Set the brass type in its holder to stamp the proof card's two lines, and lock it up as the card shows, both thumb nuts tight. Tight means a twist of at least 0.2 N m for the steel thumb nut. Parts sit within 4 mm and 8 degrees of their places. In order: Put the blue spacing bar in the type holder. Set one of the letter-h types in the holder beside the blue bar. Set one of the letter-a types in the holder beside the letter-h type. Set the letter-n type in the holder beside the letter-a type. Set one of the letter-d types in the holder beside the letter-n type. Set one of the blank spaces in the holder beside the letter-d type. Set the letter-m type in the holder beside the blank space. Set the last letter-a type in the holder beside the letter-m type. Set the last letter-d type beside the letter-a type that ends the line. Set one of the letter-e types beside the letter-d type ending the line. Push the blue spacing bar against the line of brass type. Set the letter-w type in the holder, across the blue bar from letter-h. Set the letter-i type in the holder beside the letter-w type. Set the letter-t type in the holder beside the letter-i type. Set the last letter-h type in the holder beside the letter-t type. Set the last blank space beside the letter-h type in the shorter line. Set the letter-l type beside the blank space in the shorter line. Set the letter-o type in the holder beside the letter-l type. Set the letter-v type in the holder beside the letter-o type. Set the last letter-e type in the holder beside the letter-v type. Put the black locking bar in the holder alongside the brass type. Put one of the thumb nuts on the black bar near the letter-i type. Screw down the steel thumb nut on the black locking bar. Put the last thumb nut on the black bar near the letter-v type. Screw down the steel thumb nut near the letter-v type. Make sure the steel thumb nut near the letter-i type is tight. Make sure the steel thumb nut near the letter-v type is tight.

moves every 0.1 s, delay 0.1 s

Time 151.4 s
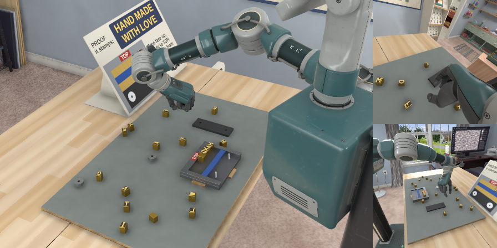C535 R494701563499595531600499506016t515525625i515568626m507543574r490540566l479539559e544625534

R485501551510484502500e497516498
R485501551510483502500e499522501
R486503552510483503500
R489506545509485503500
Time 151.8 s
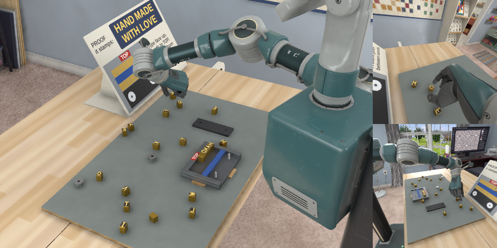C535 R487701585488590541596499529016t515525625i515568626m507543574r490540566l479539559e543630533

R492510530507489503500e500521500
R495511515504493502500e502519500
R499507505
hold
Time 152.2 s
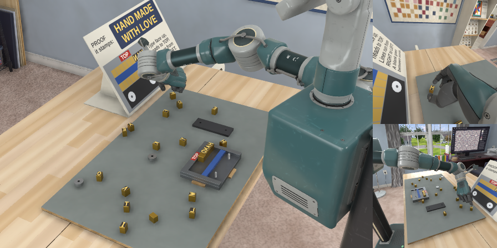C535 R484704597480587545591500541016t515525625i515568626m507543574r490540566l479539559e543637533

hold
hold
R507509502
R512517505
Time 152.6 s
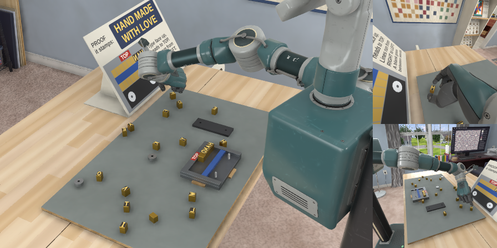C535 R484704597479586546591500541016t515525625i515568626m507543574r490540566l479539559e543637533

R510520504
R504515500
R500508497
hold
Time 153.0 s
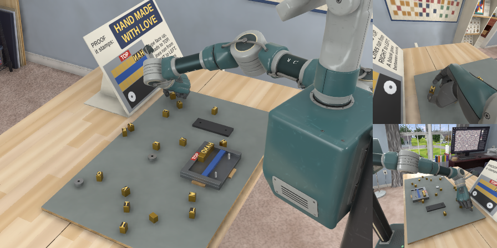C535 R487711599479587546591500541016t515525625i515568626m507543574r490540566l479539559e544641534

hold
R501499499t500504500i500496500
Rt500506500i500494500
R501499498
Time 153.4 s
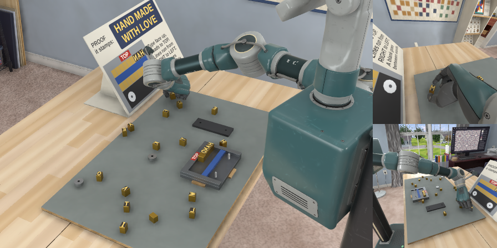C535 R487712599479587546591500541013t515527625i516567626m507543574r490540566l479539559e544642534

Rt500505500i500494500
Rt500501499i500498499
Rt500505498i500494498m500500499r500500499l500500499
Rt500508498i501492498m500500497r500500497l500500497
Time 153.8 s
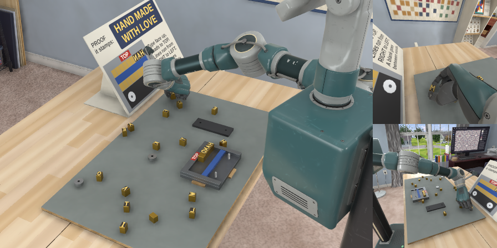C535 R487712599479587546591500541007t515531624i516562626m507543574r490540566l479539559e544642534

Ri501493498
Rm500500497r500500497
Rt501507498m500500497r500500497l501501498
Rm500500497l501501498
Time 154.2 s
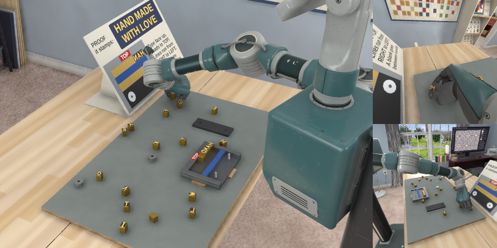C535 R487712599479587546591500541005t515532624i516560625m507543571r490540563l479539556e544642534

Rm500500497r500500497l500501498
hold
Rm500500497r500501498l500500498
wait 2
R501485498m500501499r499501499l500501499
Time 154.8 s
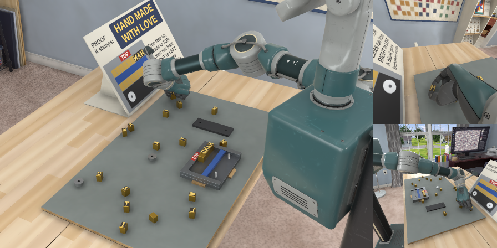C535 R487712599479587546591500541005t515532624i516561625m507543566r490540559l479540553e544642534

R501473497500498500500
R503468490501492500500
R506474481500485499500
R508478473500479499500
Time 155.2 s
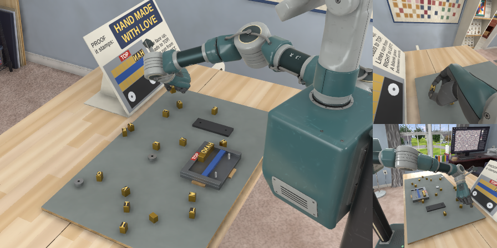C535 R487704598477586545589500545006t515532624i516561625m507544565r490541558l478541552e549634537

R510486463500474499500
R512494454501471499500
R513499449501469499500
R513501448500467499500e540491512
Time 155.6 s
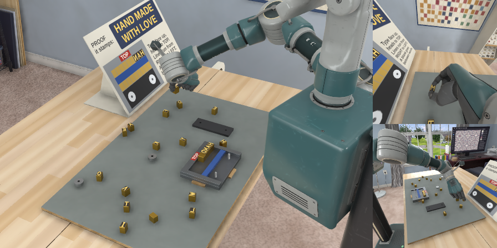C535 R491698584464586536568498573006t515532624i516561625m507544565r490541558l478541552e565622545

R513501447500467499500e540499511
R513500448500467499500e539500509
R512499448501467499500e535496506
R511500448501467500500e537504506
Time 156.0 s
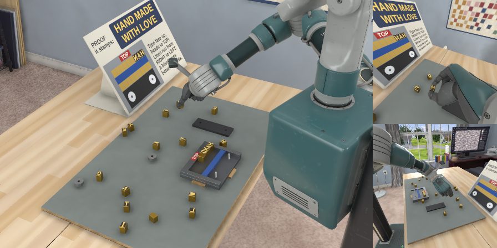C535 R495698565454586520534496594006t515532624i516561625m507544565r490541558l478541552e581619549

R511501448501467500500e539513506
R512501449501467500500e541519505
R511500449501467500500e540522503
R511500449501467500500e540525501
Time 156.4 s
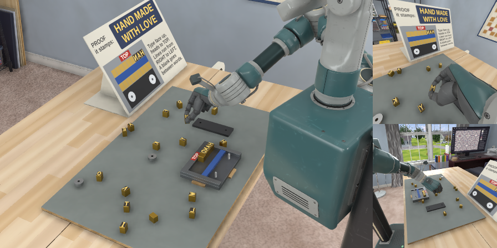C535 R501698541450587496483494598006t515532624i516561625m507544565r490541558l478541552e595622551

R510500449501467500500e537526499
R510501449500466501500e533522497
R510506450500466501500
R509511454500469501500e518521496
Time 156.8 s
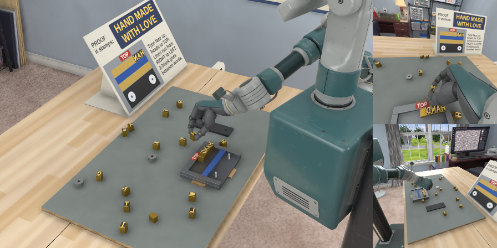C535 R505698522456587478445493583006t515532624i516561625m507544565r490541558l478541552e609632551

R506517468500475500500e515523497
R503518483500483500500e509520497
R500511495500491501500
hold
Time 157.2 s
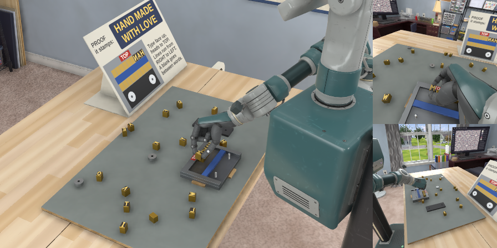C535 R509704506467587463416491553006t515532624i516561625m507544565r490541558l478541552e613639550

R500500499
hold
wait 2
R499501499
hold
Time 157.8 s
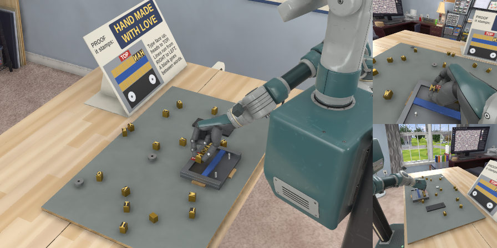C535 R508705505468586461414491551006t515532624i516561625m507544565r490541558l478541552e614640550

hold
R500500499
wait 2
R500501501
R501504504501500501500e507507497
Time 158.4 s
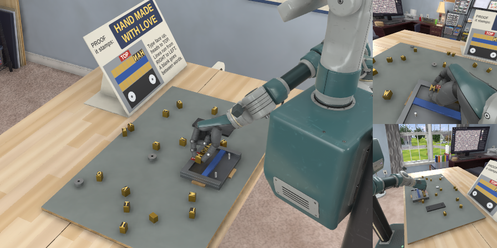C535 R508706506468586461414491551006t515532624i516561625m507544565r490541558l478541552e614641550

R501507504501499502500e509509497
R501507502e508510497
R501505501e505508497
R501502501e504506497
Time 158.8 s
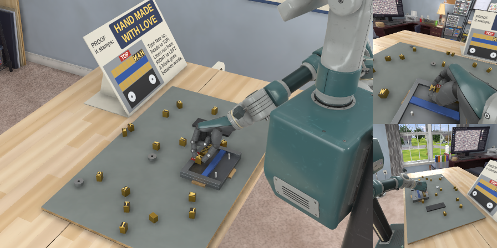C535 R509708507467586462414489550006t515532624i516561625m507544565r490541558l478541552e616644549

R501501501e504503498
R500500500t502507498r500501499
hold
hold
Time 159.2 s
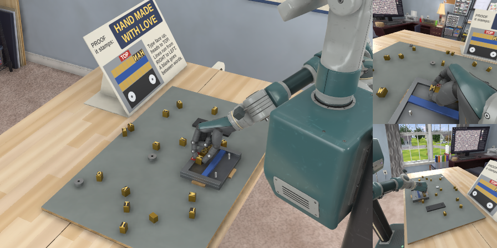C535 R509709508467586462414489550006t515532624i516561625m507544565r490541558l478541552e617645549

Ri501494499
Rt500503499i500497499
Rt499500500i500500499
Rt500499500i500501500
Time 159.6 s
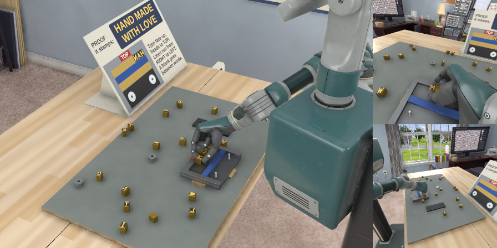C535 R509709508467586462414489550006t516532624i516561625m507544565r490542557l478541552e617645549

Rt500498500i500502500
Rt500498500i500502500
hold
R500499498m500500501r500499501l500499501
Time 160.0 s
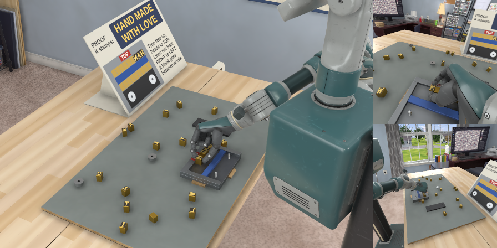C535 R509709508467586462414489550009t516530624i516563625m507544565r490542557l478541552e617645549

R500497498i500501500m500501503r500498503l500499504
R500492498m499501504r500499506e505502498
R500487499t500499500i500502500m499501504r500499505l500499503e506500498
R495484503502502498500t500496500i500504500m500497505r500500504l500500502
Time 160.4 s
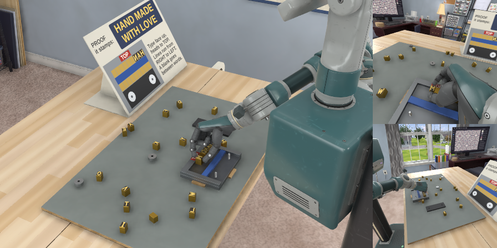C535 R509707508467586462414489550011t515529624i516565625m507545567r490540560l478540555e618645548

R485484510504504497500i499504500m500498505
R472488519506506495500r500500502l501500502
R461493527508508493500r500500502
R455496532509509491500m500501501
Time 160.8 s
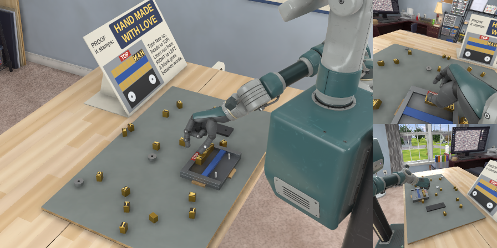C535 R505702511468588466416490553015t515526624i515568625m506543572r490540564l478540557e612643550

R453497533509509491500l500500501e447486504
R454498533509510491500l500499501e446486500
R454498534509510491500m500500501e445485496
R454499534508510490500e445489492
